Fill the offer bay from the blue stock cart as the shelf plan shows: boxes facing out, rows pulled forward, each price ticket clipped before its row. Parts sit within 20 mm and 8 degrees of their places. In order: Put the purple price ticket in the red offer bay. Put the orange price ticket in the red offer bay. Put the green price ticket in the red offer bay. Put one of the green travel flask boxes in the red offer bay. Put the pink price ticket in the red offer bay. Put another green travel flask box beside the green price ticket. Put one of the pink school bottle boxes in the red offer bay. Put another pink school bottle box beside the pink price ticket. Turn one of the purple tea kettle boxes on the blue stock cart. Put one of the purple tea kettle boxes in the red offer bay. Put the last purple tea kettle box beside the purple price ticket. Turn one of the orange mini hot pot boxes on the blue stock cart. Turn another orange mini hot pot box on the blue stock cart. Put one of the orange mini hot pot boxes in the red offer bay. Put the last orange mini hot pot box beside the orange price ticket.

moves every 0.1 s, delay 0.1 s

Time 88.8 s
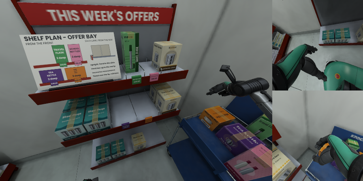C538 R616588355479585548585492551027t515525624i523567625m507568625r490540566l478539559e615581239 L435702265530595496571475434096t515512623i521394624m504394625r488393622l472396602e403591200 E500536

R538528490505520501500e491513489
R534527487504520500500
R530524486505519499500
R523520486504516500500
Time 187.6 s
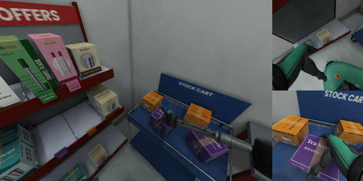C538 R554655360468588535574500567096t519466609i521624612m504624614r488626608l469625582e602580268 L435702265530595496571475434096t515512623i521394624m504394625r488393622l472396602e403591200 E500536

R494507484500491500500
R500508491500491500500t494505502i500494503
R503508496
R502507497
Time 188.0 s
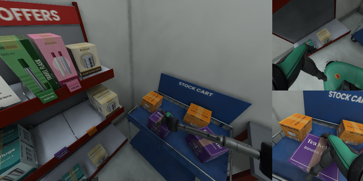C538 R551655355465588532567500574096t519466609i521624612m504624614r488625608l469626582e605579265 L435702265530595496571475434096t515512623i521394624m504394625r488393622l472396602e403591200 E500536

Rt496507505m500498501r500501500l500500501
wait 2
Lt505497501i500497499m500499500
Lt534476502i501487494m500492499r500497499
Lt557446489i503478488m500478495r499488496l498496497
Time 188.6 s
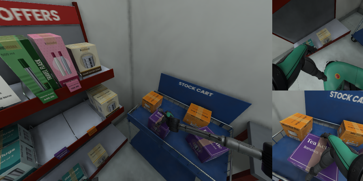C538 R551656354464588531566500575096t520466609i522624612m504623614r488626608l469626582e605579265 L435702265530595497571475434096t516512623i521394624m504394625r488393622l472396602e403591200 E500536

Lt553420469i505468477m500465486r497475488l494493495
Rt494505503l500499502 Lt516411453i505474479m500468484r496472484l491487489
Lt486433461m500480486r497480486l490484486
Li501496495m500490491r498490491l493489489
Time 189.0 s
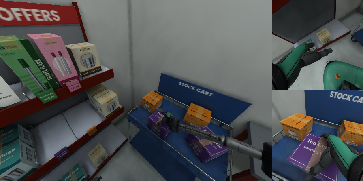C538 R551656354464588531566500575096t520466609i522624612m504623614r488626608l469626583e605579265 L435702265530595496571475434058t580434597i526363604m504360614r485370611l467391599e403591200 E500536

Lt488488493i500497496m501493493r499494494l496494493
Lt493495498r499494493l499497496
R500500501500500500500 Li500498498l499495494
Lm500499499
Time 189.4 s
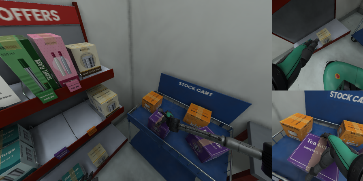C538 R551656354464588531566500575096t520465609i522624612m504623615r488626608l469626583e605579265 L435702265530595497571475434031t559398575i527356597m505348603r483357600l461382591e403591200 E500536

Rl500500501 Ll499496495
R501502499
R500500500500500500500t498506503i500496503
hold
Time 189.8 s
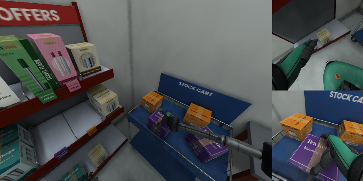C538 R551655355464588531566500575096t518466609i521623613m504623615r488626608l469625583e605578265 L435702265530595496571475434030t556396575i527356597m505347602r483355597l461379588e403591200 E500536

hold
Rt500505503l500499501
hold
Rt500502502i500498501
Rt499500500i500501500m500501500l500501499
Rt499499499i500502499m500501499r500501499l499502498
Rt499499498i500502498m500502498r500502498l499502497
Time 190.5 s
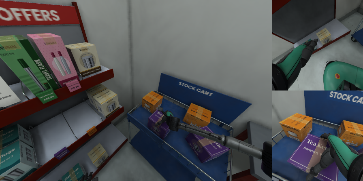C538 R551655355464588531566501575096t518465608i521624613m504623615r488626608l470625584e605578265 L435702265530595496571475434030t556396575i527356597m505347602r483355597l461379588e403591200 E500536

Ri500502497m500503497r500503497
Ri500503497m500504497r500503497
Rl499502498
hold
Ri500501499m500501499l499502497
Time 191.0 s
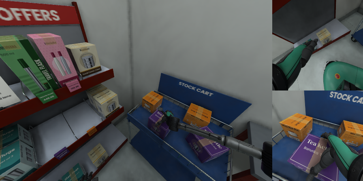C538 R551655355464588531566500575096t518464606i521627610m504627612r487630605l469625583e605578265 L435702265530595496571475434030t556396575i527356597m505347602r483355597l461379588e403591200 E500536

Rt499501501l500501499
R501498499500499500500 L502496504500500499500
R501494497501498500500l500499501 L507489512501500497500
R501483497 L512480523502501494500
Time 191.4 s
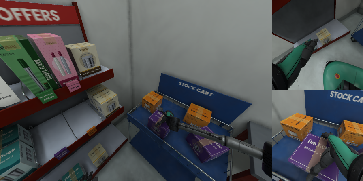C538 R551654354464588530566501575096t517465607i521628609m504628611r487630605l469627581e605578265 L436701266531595497571475434030t556396575i527356597m505347602r483355597l461379588e403591200 E500536

R500469499t499500500i500502498m500503498r500501500 L516473531502502492500
R499459501500503504500t499499500l501499501 L519469536502502490500
R499457503499506510500t499499499m500502498 L520467538502502489500
R498461503498509515500e511485498 L521466539502502489500e487498522
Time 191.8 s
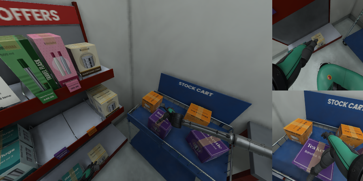C538 R551642354461587532567503574096t516465607i521630607m504630609r487631605l469625582e609574263 L443690278541591499567469432030t556396575i527356597m505347602r483355597l461379588e399590204 E500536

R497467502499510517500e509487498 L521466539502502489500e489498524
R495474499499510517500 L521466539502501489500e492500524
R494479497500510517500 L521466539502501489500
R494484493501511518500 L520467538502502490500
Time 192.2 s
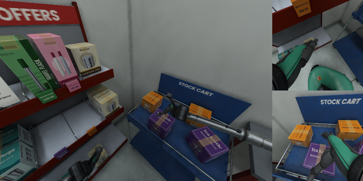C538 R549629354448577537574520564096t516464606i521630607m504630608r487631605l469625583e613569262 L452676294554584500560461430030t556396575i527356597m505347602r483355597l461379588e395589213 E500536

R495487491502511518500 L521466539502502490500
R496490488502511517500 L521466539502502489500
R498491486503510517500 L521466539502502489500
R502492483503510517500 L520467539502502489500
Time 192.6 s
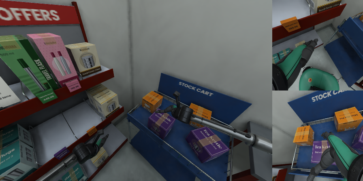C538 R546624351438562548577536553096t516464606i521630607m504630608r487631605l469625583e615569257 L461662309566575501552455427030t556396575i527356597m505347602r483355597l461379588e395591222 E500536

R506492481504510517500 L521467539502501489500
R508491479505510516500 L520468537502501490500
R509492479505509514500e510498472 L519470534501501491500
R510492481504508513500e506507466 L517473532501501492500
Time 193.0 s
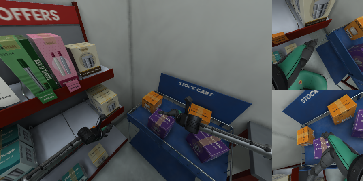C538 R548619344433544560574550545096t516464606i521630607m504630608r487631605l469625583e620567249 L469649325576565501544450425030t556396575i527356597m505347602r483355597l461379588e398594232 E500536

R509494484503507511500e501514465 L519471534502502491500
R509495488503505507500e498514470 L520469537502502490500
R506497494502503504500e498509481 L521467539502501489500
L521467539501501489500
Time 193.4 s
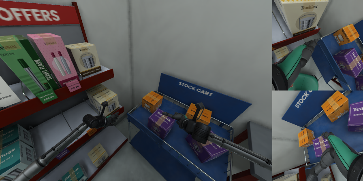C538 R552616338433533567570558542096t516464606i521630607m504630608r487631605l469625583e621571236 L478637339584554500535446423030t556396575i527356597m505347602r483355597l461379588e403596243 E500536

L521467539501501490500
L521467539501501490500
L521469538502501490500
L519470535502501491500
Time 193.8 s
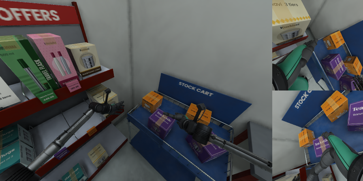C538 R552616338433532568570558541096t516464606i521630607m504630608r487631605l469625583e621572234 L486623354591541499525442422030t556396575i527356597m505347602r483355597l461379588e411596256 E500536

L515477527501501493500
L510484518501500495500
L504492509500500497500
hold
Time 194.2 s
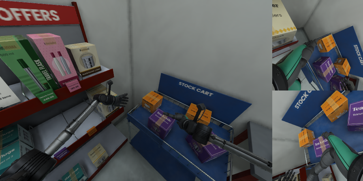C538 R552616338433532568570558541096t516464606i521630607m504630608r487631605l469625583e621572234 L492615364594533498519442421030t556396575i527356597m505347602r483355597l461379588e418595266 E500536

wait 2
L500500500
hold
R501500499
hold
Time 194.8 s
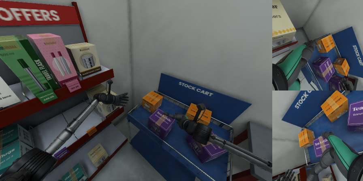C538 R552616338433532567570558541096t516464606i521630607m504630608r487631605l469625583e621572234 L492614364595532498518441421030t556396575i527356597m505347602r483355597l461379588e419594267 E500536

hold
hold
Rt504503503i500501500m500501500
Rt532524511i502504497m500505500r500501500
Rt559556506i504509494m500512500r499503499l498500501
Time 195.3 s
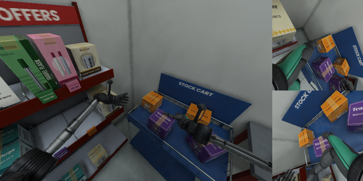C538 R552616338433532567570558541096t516464606i521630607m504630608r487631605l469625583e621572234 L492614364595532498518441421030t556396575i527356597m505347602r483355597l461379588e419594267 E500536

Rt562588486i505511492m501516498r497510496l495499502
Rt529603465i504507494m501517493r496510496l492498502
Rt489589459i502504496m500510495r496509495l493498502
Rt470555475m500504497
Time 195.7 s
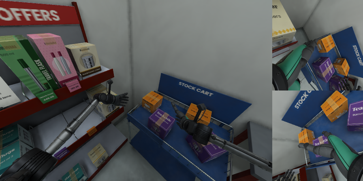C538 R552616338433532567570558541081t587549599i526641599m504648605r485641601l465624585e621572234 L492614364595532498518441421030t556396575i527356597m505347602r483355597l461379588e419594267 E500536

Rt475523492i500502498m500501499r499502498
Rt487507500
Rt494502500 B500501496
B499504484
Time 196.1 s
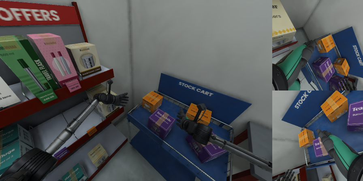C538 R552616338433532567570558541030t559603575i527643597m504653602r482645598l460623585e621572234 L492614364595532498518441421030t556396575i527356597m505347602r483355597l461379588e419594267 E500536

B497509467
B496514450
B495518438
B495520430
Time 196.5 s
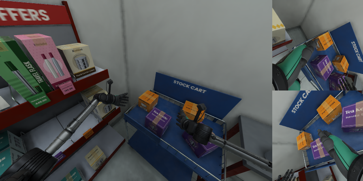C538 R552617338433532567570558541029t555604574i527643597m504653602r482645598l460623585e620572234 L492615364595533498518441421030t556396575i527356597m505347602r483355597l461379588e418594266 E500536

B494521427
B495520429
B495518438
B497514451
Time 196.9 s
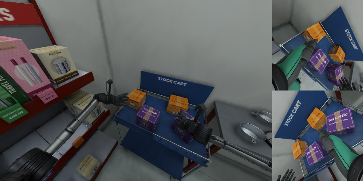C538 R552616338433532567570558541029t555604574i526643597m504653602r482645598l460623585e621572234 L492614364595532498518441421030t556396575i527356597m505347602r483355597l461379588e419594267 E500536

B497509468
B499504485
hold
hold
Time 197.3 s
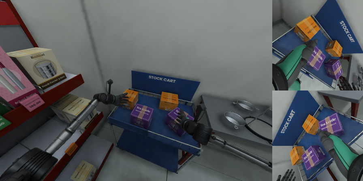C538 R552616338433532567570558541029t555604574i526643597m504653602r482645598l460623585e622572234 L492614364595532498518441421030t556396575i527356597m505347602r483355597l461379588e420594267 E500536

hold
hold
R497500500 L500501499
R488503503e489520500 L503508495
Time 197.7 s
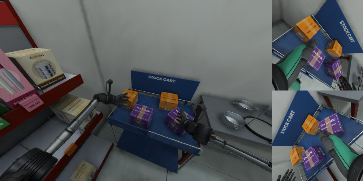C538 R552617338433532567570558541029t555604574i526643597m504653602r482645598l460623585e621572234 L492614364595532498518441421030t556396575i527356597m505347602r483355597l461379588e419594267 E500536

R477507507e475540499 L507518489
R463512511e458557500 L510527484
R453514513e443562501 L510530482
R446516514500501500500e432559502 L509526484
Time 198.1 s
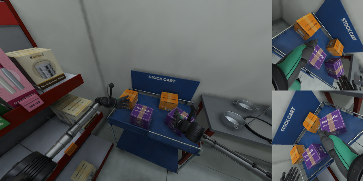C538 R544619340433532567570558542029t555604574i526643597m504653602r482645598l460623585e612585234 L494620361595533498518441421030t556396575i527356597m505347602r483355597l461379588e419597263 E500536

R446516514e432547506 L506518489
R447515514499501500500e442531512 L504509494
R451514513e453519517 L502504498
R462510511
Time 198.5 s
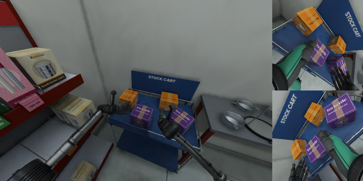C538 R523625346434532568570558541029t555604574i526643597m504653602r482645598l460623585e587604237 L497629356595532498518441421030t556396575i527356597m505347602r483355597l461379588e421599260 E500536

R474508507
R487503503
hold
R500500500
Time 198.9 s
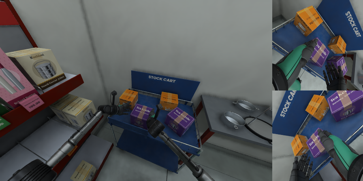C538 R512629350434532568570559540029t555604574i526643597m504653602r482645598l460623585e576607241 L497629356595532498518441421030t556396575i527356597m505347602r483355597l461379588e421599259 E500536

hold
hold
R502508505 L502508505
R505516511e494502501 L505517510
R506523515e488503500 L508523514
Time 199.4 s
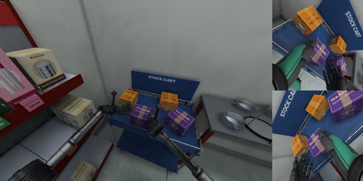C538 R512630350434532568570559540029t555604574i526643597m504653602r482645598l460623585e576607241 L497630357595532498518441421030t556396575i527356597m505347602r483355597l461379588e421599260 E500536

R507524515 L509524515
R506525515 L508524515
R507524515 L508524515
R505521513 L507521513
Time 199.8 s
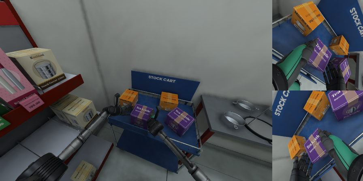C538 R514639357434532568570559541029t555604574i526643597m504653602r482645598l460623585e572608242 L501639362595532497518441421030t556396575i527356597m505347602r483355597l461379588e429599265 E500536

R504517511 L506517510
R499510507 L506510504
R495504504 L507503499
R492499503 L507500497
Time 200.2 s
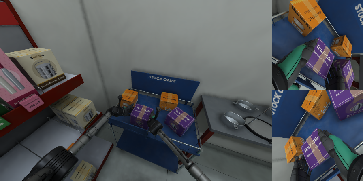C538 R516647361434532568570559540029t555604574i526643597m504653602r482645598l460623585e570608245 L503646366595532498518441421030t556396575i527356597m505347602r483355597l461379588e435598269 E500536

R490498503m500499502l500498502 L509499496i500503503
R489498504i500499502m500499502r500499501e497499508 L511500495i500503503r500501501
R488498504i500498503l500498502e499498510 L512499495500501499500i500502502l500500498
Rm500497504l500498502 L511499495i500502501
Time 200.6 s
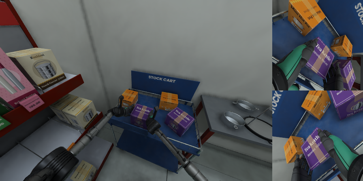C538 R514647362436534569572558539032t555604574i527646594m504656599r482647595l460625583e568608247 L505647366594534499520442421031t556396575i527355595m504345600r482354596l460377585e436598269 E500536

R491498502i500495505m500496505r500496504l500497503 Li500502502m500502503
Ri500495506m500495506r500496505 Li500503503m500503503l500503502
Ri500494506r500495505l500496504 Li501502502r500502503l500501500
Ri500495506m500495506l500497503 Li501502503m500502503l500504502
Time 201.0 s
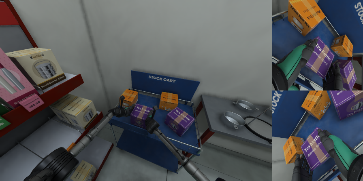C538 R513647363437535569573557538032t555604574i527646593m505656599r483647594l460625582e568607248 L506647366594535499521443421032t556396575i527354594m504345600r482354595l460376584e435599268 E500536

Ri500494507m499494506r499495506l500495505 L508499496i501502503m500504505l500501499
R493497501i500495506r499496505l500496505 L506499497r500504505
R494497501i500494507l500496505 Li501505506m500506506r500505506l499500498
R495497500i500494507m500495506r500495506l500496505 L505499497m500506507l499501500
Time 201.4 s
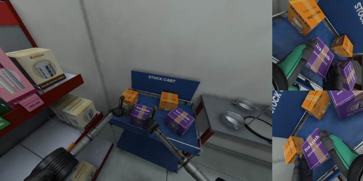C538 R513647363437535569573557538031t555604574i527645595m504654600r482646596l460623583e568607248 L506647366594535500521443421033t556396575i527353593m504344599r482353594l460376581e435599268 E500536

Rm500495506l500497504 Li500506507m500506507r500505506
Ri501494507m500495506l500496505 Li500506507m500506507r500506507l500501502
Rl500497504 Li500507507m500507507l500501502
Rl500497503 Li500507508m500507507l501501503
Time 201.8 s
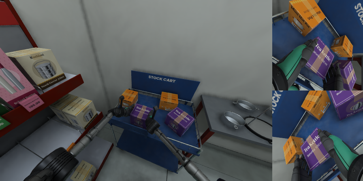C538 R514647362436535569573557538030t555604574i527644597m504653602r482645598l460622586e568608248 L505647366594535500521443421031t556396575i527355594m504345600r482353595l459376581e435599268 E500536

Rr500496504 Lm500507507
R493496502 L507497496m500507507r500506506l501501502
R493489502i500495505m500496504 L507490495i500507508m500507508l500502502
R493480502l500498502 L508482495m500507508r500506506l500502502
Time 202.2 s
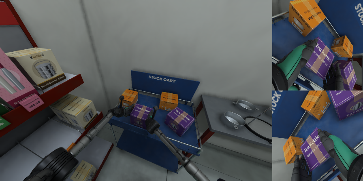C538 R514647362437535569573557538029t555604574i527643597m504653603r482644598l460622586e568608248 L505647366594535500521443421030t556396575i527356596m504346601r482355597l460376583e435599268 E500536

R493474501r500497503l501498502 L508476495l500502503
R493471501i501495505e508497504 L509474495499502497500r501505506l501502503
R495468500502496502500r501497503l501498502 L510470493m501506506l501502503
R497463499502495503500m501497504 L511466491499501497500i501506506
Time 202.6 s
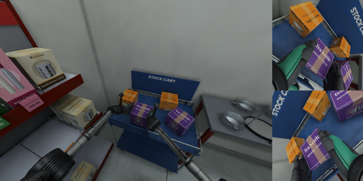C538 R514640362437535569573557537029t555604574i526643597m504653602r482644598l460622585e570607248 L505639366594535501522443421029t556396575i526357597m504347603r482356598l460378585e432598267 E500536

R500459495502494503500l501498503 L515460488499500497500
R503456492502492503500r501497504e524493501 L517457484499498497500r501504504
R507455489502491503500i501495505m501497503e530490502 L520456480499496497500m500504505l500501501
R509455488502489503500m500496504e533487501 L521457478499495497500i500505505
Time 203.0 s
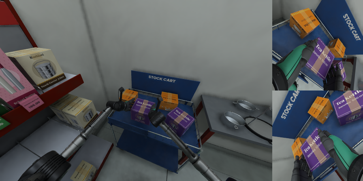C538 R516626360434535566571557541030t555604574i526644596m504654602r482645597l460623585e577605248 L507625363594535505525443422028t556396575i527357598m505348603r483356599l460378586e429599265 E500536

R510456485501487503500e535484499 L523458476499493497500m500504504r500503503
R511457483501484503500i501495506m500497503l501498503e539481498 L524459473499491496500i500505505m500504504
R513459480502482503500e542477496 L525461469500489496500l501500501
R513461478502481502500r500497503l501498502e544473494 L525462468500487497500i500505505m500504504r500503503e513507492
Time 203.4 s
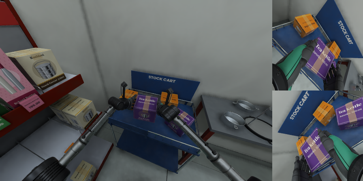C538 R522610354426535557565558549029t555604574i527643597m504653602r482645598l460624585e590600248 L513610356592535517536443426029t556396575i527357597m505347603r483356598l460378586e431602261 E500536

R513462477502481502500l502497503 L525462468500487497500l501500500e508500502
R512464479501482503500i501496504 L524464470500488497500e505496510
R508470483501485503500m500498502 L520471475500491496500m500504504r500503503e507496509
R503478487501489503500m500499501 L516479482500495496500l500500501e506496509
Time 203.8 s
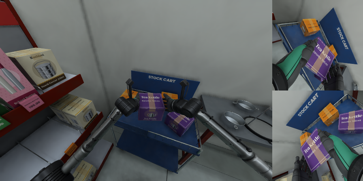C538 R529596345415535540553558562028t555604574i527642599m504652603r482644599l460622586e607588246 L520596345586535537551443435029t556396575i527357597m505347602r482356598l461377585e434603260 E500536

R498487492 L511488490500499497500l499500501e503497506
Ri501498502l501499501 L507494495
Rr501499501l501499500 Lr500503504l500502502
Ri501498502m500500501l501499500 Ll500501501
